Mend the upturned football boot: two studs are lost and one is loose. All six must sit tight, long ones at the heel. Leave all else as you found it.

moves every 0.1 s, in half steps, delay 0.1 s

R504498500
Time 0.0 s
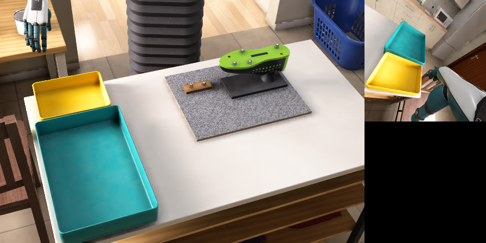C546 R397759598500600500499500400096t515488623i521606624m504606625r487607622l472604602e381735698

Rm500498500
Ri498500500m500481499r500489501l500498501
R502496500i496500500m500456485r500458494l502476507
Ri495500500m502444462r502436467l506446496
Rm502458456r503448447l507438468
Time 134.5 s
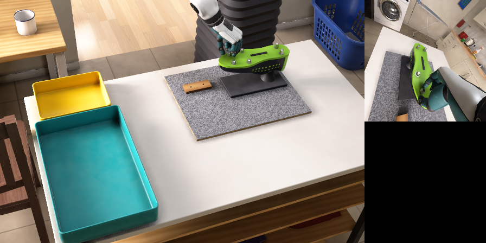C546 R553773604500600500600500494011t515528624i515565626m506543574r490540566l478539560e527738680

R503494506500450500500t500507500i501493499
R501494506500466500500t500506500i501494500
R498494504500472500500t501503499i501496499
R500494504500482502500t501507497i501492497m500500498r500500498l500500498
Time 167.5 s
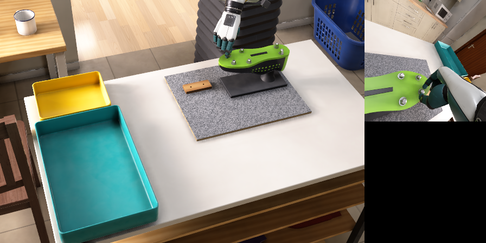C546 R553774604500600500471500404003t515534624i515561625m507543574r490540566l479539559e542760698

R500496502500480500500t500500499i500499500
R502496502500500500500t501505499i501495499m500501499r500500499
R502496502500544500500t501509497i502492497m500500497r500500497l501501498
R502498502500586500500t501512497i502489496
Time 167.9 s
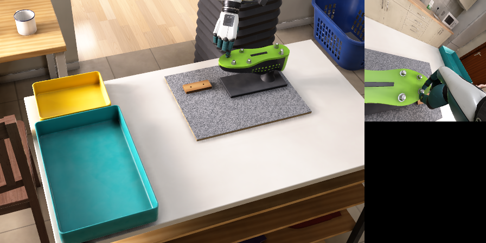C546 R552774604500600500468500405001t515535624i516558625m507544573r490540565l479539559e542760698

R504496502500610500500t501512496m500500497r500500497l501500497
R504496502500616502500t503512496m500500497r500500497l500500498
R502496502500616502500m500500497l500500498
R502496502500608502500t505508498i501494498
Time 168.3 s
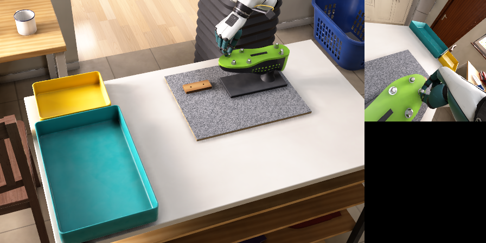C546 R553774604501600501411501454000t511537623i516556624m507543569r490540561l479540556e559753690

R502494500498572502500t502503500i500498500m500500501r500500501l501500500
R500494500498528502500t501499500i500502500m500500502l500500501
R500496500500486500500t501497500i499504500
R500496502500460500500t502495500i499505500l500500501
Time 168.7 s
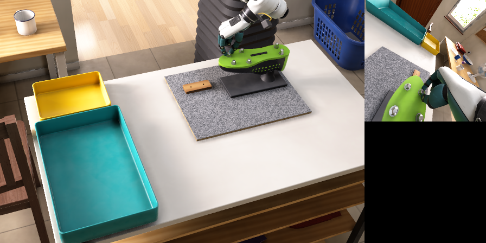C546 R553774604500600500402500479001t510535624i516558624m507543570r490540562l479540556e563747686

R500496502500430500500
R500496502500406500500t502497500i500502500
R500496504500394500500t502498500i500502500m500500501r500500501l500500501
R500496504498390500500t502498500i500503500m500500502r500500502l500500502
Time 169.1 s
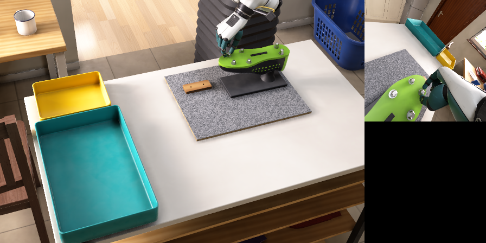C546 R553774604500600501430500429007t512530624i516562625m507543570r490540562l479540557e554757694

R500496504498390498500t502498501i499503501
R502496502500390498500i500503501m499500502r500500502l500500502
R502496502500392498500i499502501m499500502r500500502
R502496502500390498500t501500500i500501500
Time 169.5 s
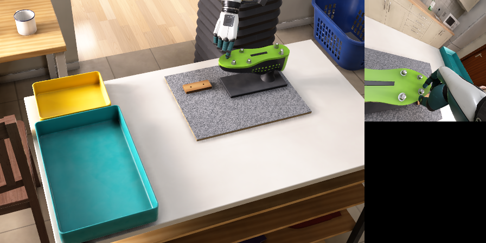C546 R553774604499600500498500400011t514528625i515565626m506543573r490540565l479539559e534759698

R502496504500390498500t501500500
R502496504500390498500m500500501
R502496504502392498500
R502496502502398498500
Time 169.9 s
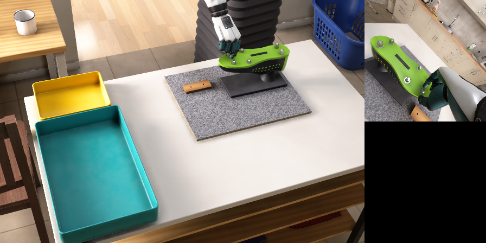C546 R553774604499600500568501426011t515528625i515566625m506543574r490540566l479539559e518750694

R502494500500432496500
R502496502500470496500
hold
R498496504
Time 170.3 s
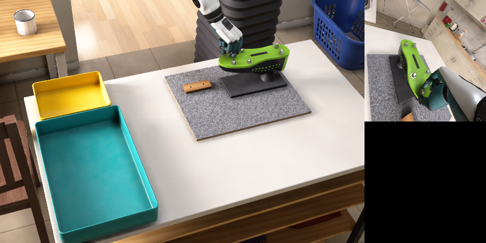C546 R553774604500600500587500450011t515528625i515566625m506543574r490540566l479539559e518746690

hold
hold
hold
hold
hold
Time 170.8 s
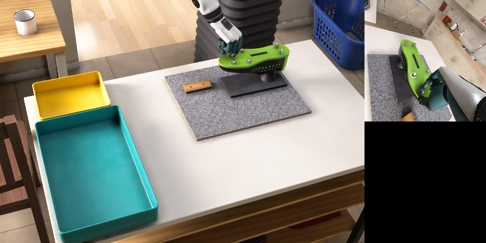C546 R553774604500600500587500450011t515528625i515566625m506543574r490540566l479539559e518746690

R504496504
hold
hold
hold
R502496502500538502500
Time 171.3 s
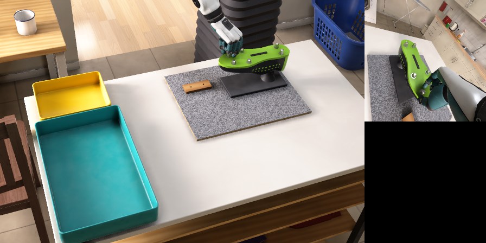C546 R554774604500600500587499450011t515528625i515566625m506543574r490540566l479539559e518746690

R502496502500576502500
R504496504500596500500
R504496504498598500500
R504496502498600500500
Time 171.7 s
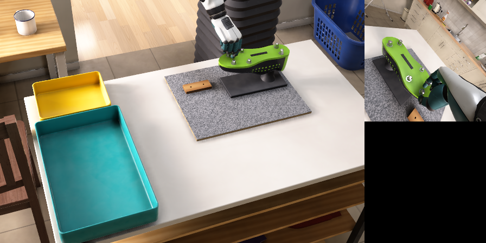C546 R553773604500600500553500415011t515528625i515566625m506543574r490540566l479539559e521754697

R504496502500600500500
R504498500500600502500
R502498502500600502500
R502498504500598502500
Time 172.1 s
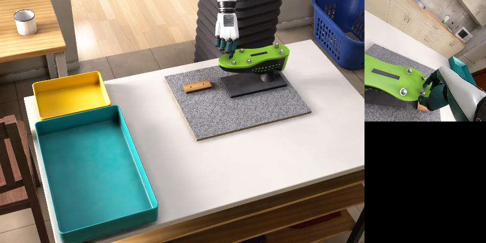C546 R554773604501600500487500401011t515528625i515566625m506543574r490540566l479539559e540760698

R502496504500592502500
R502496502500560502500
R502496502500528502500
hold
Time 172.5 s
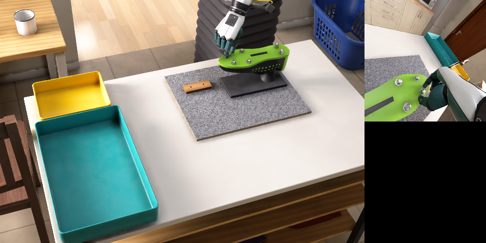C546 R554773604501600500439500420011t515528625i515566625m506543574r490540566l479539559e552758695

R500496504t500505500i500495500
hold
Rt500505500i500495500
Rt500505500i500495500
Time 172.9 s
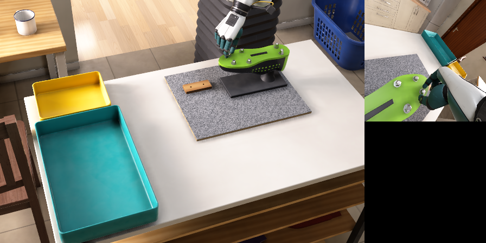C546 R554773604500600500438500421005t515532625i516562626m506543574r490540566l479539559e552758695

Rt500502499i500498499
Rt500506498i501494498m500500499r500500499
Rt501509497i502490497m500500497r500500497l500500497
Rt501512496i502488496l501500497
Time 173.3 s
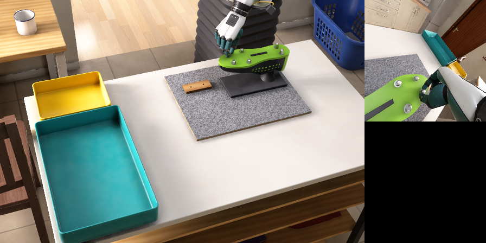C546 R554774604500600500438500421000t515536624i516559625m506543573r490540565l479540559e552758695

Rm500500497r500500497
Ri502489496m500500497r500500497l501501498
Rm500500497l500500498
Rm500500497r500500497l500500498
R500496502500508500500m500500497r500500497l500500498
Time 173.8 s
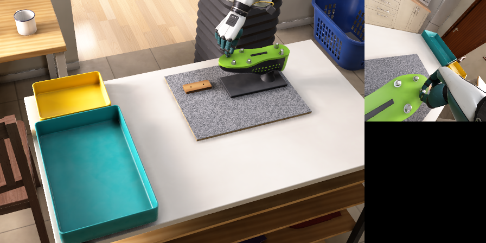C546 R554773604500600500438500421000t515537624i517558625m506544569r491540561l479540555e552758695

R500496502500542500500
R502496502500580500500i501489496m500500497r499501498l500501498
R502496504500602500500
R502496504500600502500t502508497i501492497r500501499
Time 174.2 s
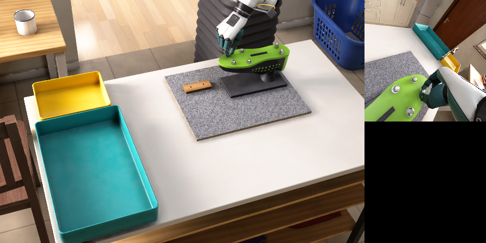C546 R554774604501600500414500448000t514536624i517558625m506544566r490540558l479541553e561752689

R501496506500566502500t501503499i501497499m500500501r501500500
R501496506500522502500t501499500i501501500r501499501l500499501
R501496506500484500500t501496500i500503500r500499501
R500496504502458500500t501495500i500505500
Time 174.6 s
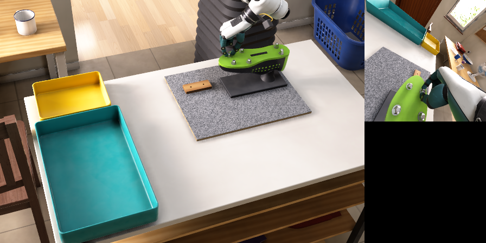C546 R554774604499600500402499482001t514535624i517559625m506544566r491540558l478540553e564747686

R500496504502430498500t500494501i498505500m500500502r499500503l500500502
R500496502500406498500t500495501i498504500
R500496502498394500500m500500502r500499503l501499505
R500496502498390500500m500500502r500501504
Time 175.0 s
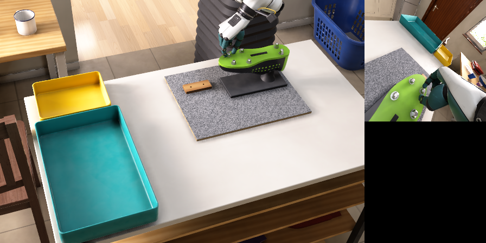C546 R554774604500600501424501435010t515529624i516565625m506544568r490540561l478540555e555757694

R500496502498390500500m500500502r500501504l500499504
R500496502500390500500m500500502r500501503l500500502
R502496502500390498500m500500502r500500502
R502494502500390498500m500500502
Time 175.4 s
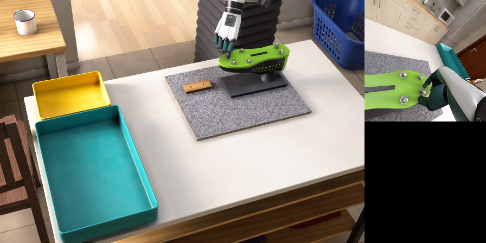C546 R554774604499600500489500401011t515528624i515566625m506544570r490540565l479539559e535759698

R502494502500390498500m500500502
R502494504500392498500m500500502
R502496502502394496500m500500502
R502494502502398496500m500500502
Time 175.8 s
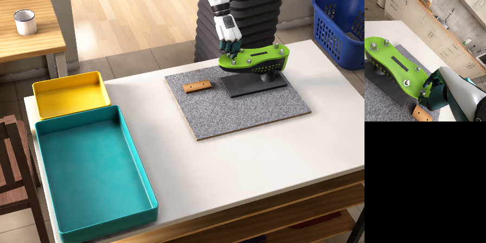C546 R554774604498600500560501420011t515528624i515566625m506543572r490540566l479539559e520750694

R502494502500430496500
R500494502
R500496502500494500500
hold
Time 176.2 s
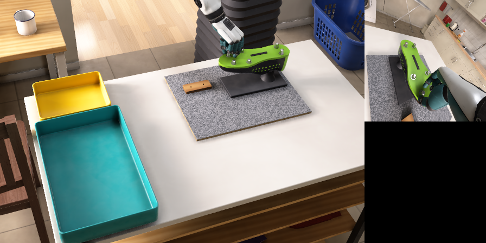C546 R554774604500600500587500450011t515528624i515566625m507543574r490540566l479539559e519746690

hold
hold
R498498502
R496498502t500505500i500496500
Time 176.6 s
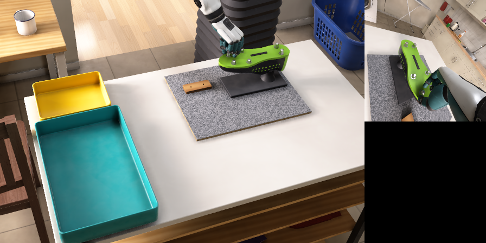C546 R554774604500600500587500450011t515528624i515566625m507543574r490540566l479539559e519746689

R496498502
Rt500505500i500496500
Rt500505500i500496500
Rt500504500i500496500
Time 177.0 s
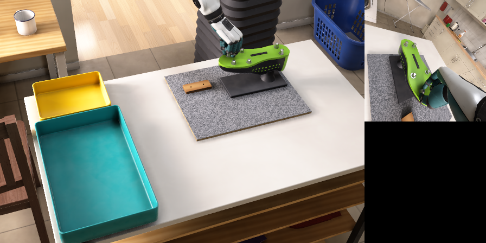C546 R553774604500600500587500450004t515534624i515561625m507543574r490540566l479539559e519746689

Rt500505500i500496500
Rt500499500i500495500
Rt501507498i501494498
Rt502519493i503483493m500500498r500501498l500500498
Rt504531486i506473486m500500497r500500497l501500497
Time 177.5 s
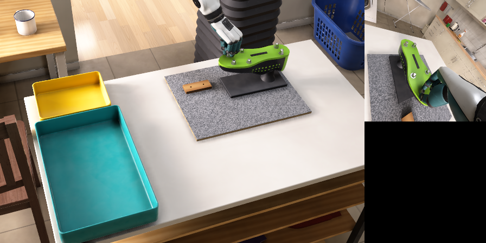C546 R553774604500600500587500450000t515536625i516557625m507543574r490540565l479539559e519746689

Rt504534483i506470484
Rm500500497r500500497l501501497
Rt504533484m500500497r500500497
R502496504500502500500m500500497l500500498
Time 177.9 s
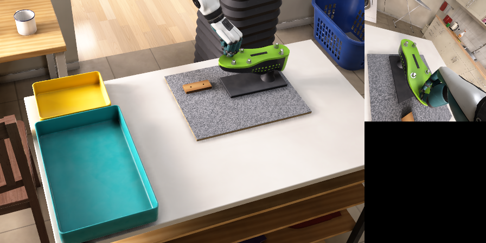C546 R553774604500600500587500450000t515537624i516557625m507544570r490540561l479540555e519746689

Rm500500497r500500497l500500498
R502496504500502500500
R502496504500504500500m500500497r500501497l500501498
R502496504500506500500
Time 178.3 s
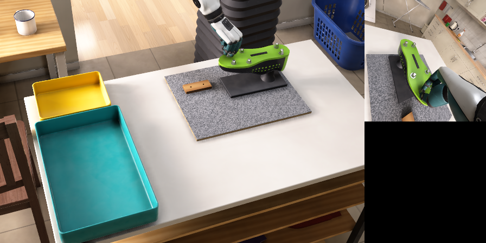C546 R553774604500600500586500448000t514537624i516557625m507544567r491540558l479540553e519746690

Rm500500497l500501498
R500496502500502500500r499501499
hold
Rt506533484m500501499r499501499l500501499
hold
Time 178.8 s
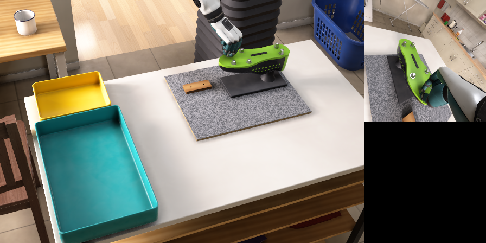C546 R553774604500600500585500447000t514537624i516557625m507544563r490542556l478541551e519746690

hold
R502496504500512500500
R502496504500522500500
R502496504500528500500
R500498502500528500500
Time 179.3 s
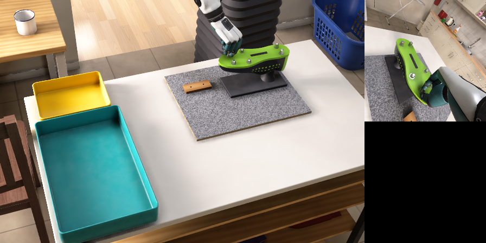C546 R553774604500600500579500439000t513537624i516557625m507545563r490542556l478542551e518748692

R500496502498528500500
R500496502498526500500
R500498502500524500500
R500498502500522500500t509532484r500501500
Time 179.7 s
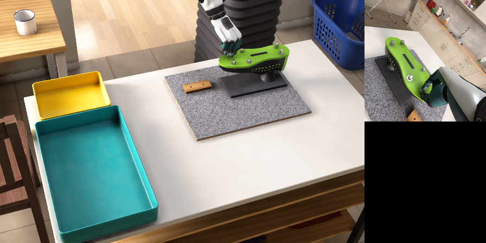C546 R553774604500600500566499425000t512537624i517557625m507545563r490542556l478542551e518750695

R500496502500522502500
R500496502500522502500
R500496502500522502500t511532484
R500496502500520500500
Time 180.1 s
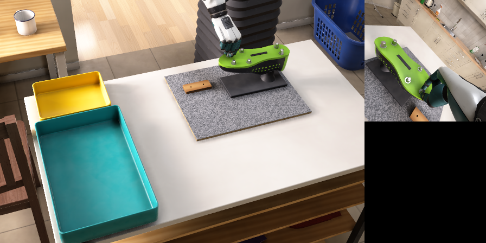C546 R554774604500600500554500416000t512538624i517557625m507545563r490543556l478542551e520752696

R500496502500520500500
R500498502500522500500
R500498502500522502500
R500496502500522502500t512533484
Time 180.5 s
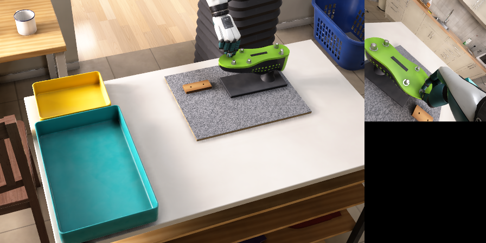C546 R554774604501600500541500409000t511537624i517557625m507545563r490543556l478542551e522754697

R500496502500520500500
R498498502500520500500
R498498502500516500500t514533484
R498496502500514502500
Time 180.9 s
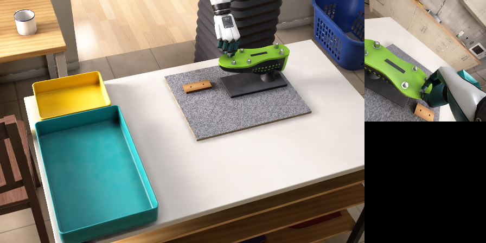C546 R553774604501600500529500404000t511537624i517557625m507545563r490543556l478542551e525756698

R500496502500512502500
R500498502500512502500
R500498502500510500500t515533483
R498496502500510500500
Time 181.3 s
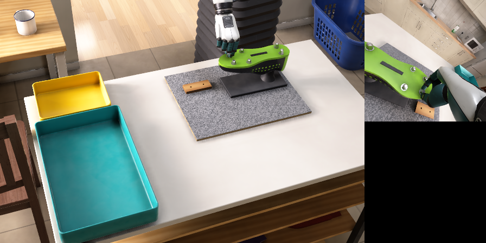C546 R553774604500600500521500402000t511537624i517556625m507545563r490543556l478542551e527757698

R498498502500510500500
R500498502500510502500
R500496502500510502500
R500496502500512500500t516533483i505472485
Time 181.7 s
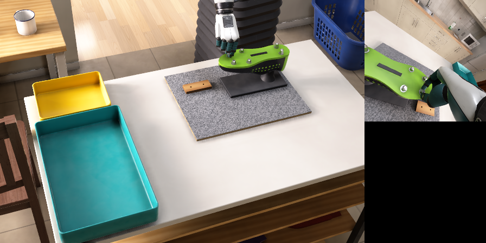C546 R553774604500600500515500401000t511537624i517557625m507545563r490543556l478542551e529758698

R500498502500512500500
R500498502500510500500
hold
R498496502500504500500t517534482
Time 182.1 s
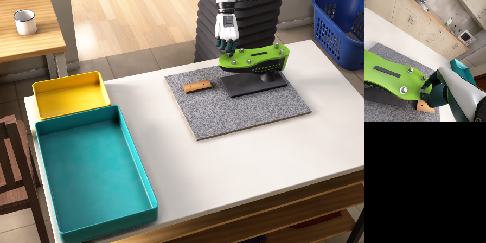C546 R554774604500600500508500400000t512537624i517557625m507545563r490543556l478542551e531758698

hold
hold
Rt514527488i503479490
R500496502500500502500t505509497i501492497
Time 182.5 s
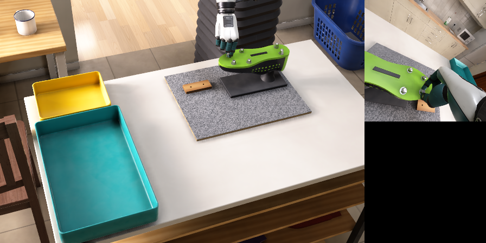C546 R553774604500600500507500400000t512537624i518557625m507545563r490543556l478542551e531758698

R500494502500498500500t500499500i499501500
Rt499496500i498503500
R500494502498498500500t500495500i499505500
Rt502491500i498509500m500500502r500499502l500498504
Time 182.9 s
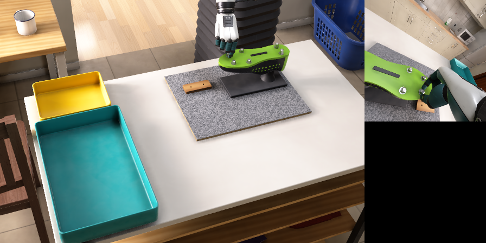C546 R553774604500600500509500400004t511533624i517560625m507545563r490543556l478542551e530758698

Rt503493500i498507500m500500506r500498506l500499503
Rt503496500i499503500r500499504l501498506
Rt502500500m499500505r500499503l501499503
Ri500499500r500500502l500500502
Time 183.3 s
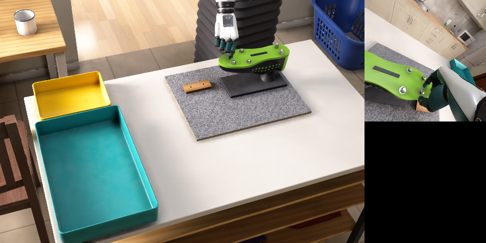C546 R553773604500600500509500400013t515527624i516566625m507545569r490541561l479539556e530758698

Rm500500502l500500502
R500490504500498500500i499500500m500500502r500500502
R500480504500496500500m500500502r500500502
R498464502500494500500t500487500i499513500m500500502r500500502l500500502
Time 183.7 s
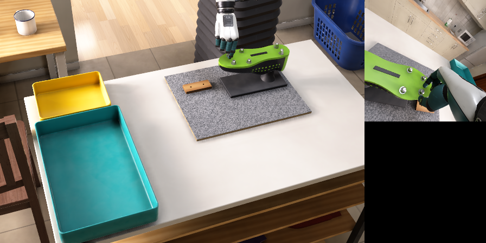C546 R553772604500600500510500401012t515528624i515566625m506544571r490541563l478539558e530758698

R494448501500492500500t500475500i500524500m500500502r500500502
R476438500500496500500t500467500i500530500l501500501
R454438500500506500500i500523500m500499502
R432442500500516500500r500499501
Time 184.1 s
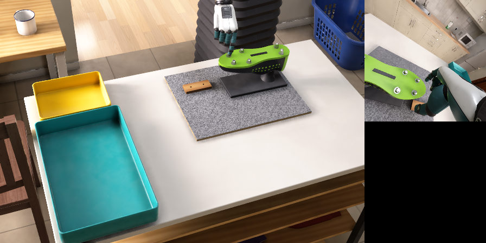C546 R548762604500600500512500401059t515497625i515597626m506544574r490541565l479539559e523753694

R420450499500520500500
R424460498500522500500
R438470499500518500500
R454476502500514500500
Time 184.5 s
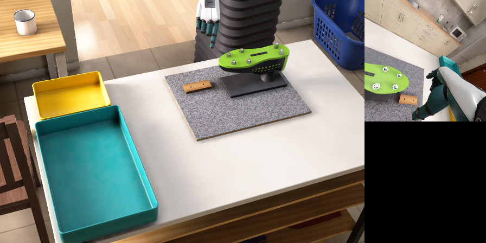C546 R533754603500600500498500400064t515493624i515601625m506543575r490540566l479539559e510744694

R468482501500510500500
R482488502
R494494501500504502500
hold
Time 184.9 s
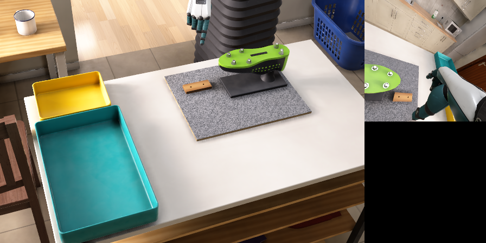C546 R529752603500600500493500400064t515493624i515601625m506543575r490540566l479539559e505741694

R502498502500500500500
hold
hold
hold
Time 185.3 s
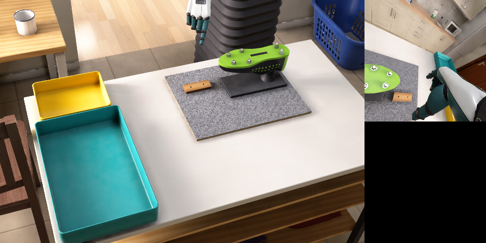C546 R529752603500600500493500400064t515493624i515601625m506543575r490540566l479539559e505741694

hold
hold
hold
hold
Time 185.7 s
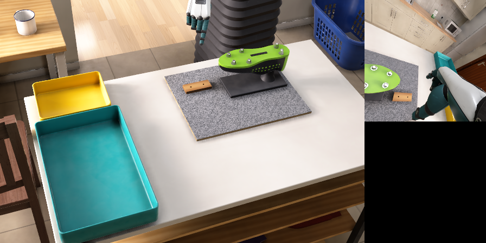C546 R529752603500600500493500400064t515493624i515601625m506543575r490540566l479539559e505741695

hold
hold
hold
hold
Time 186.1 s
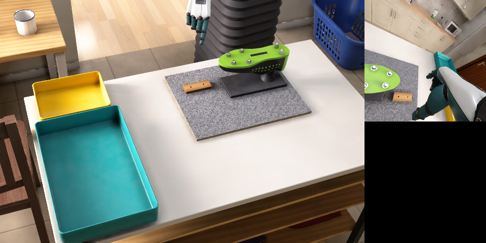C546 R529752603500600500493500400064t515493624i515601625m506543575r490540566l479539559e505741695

done
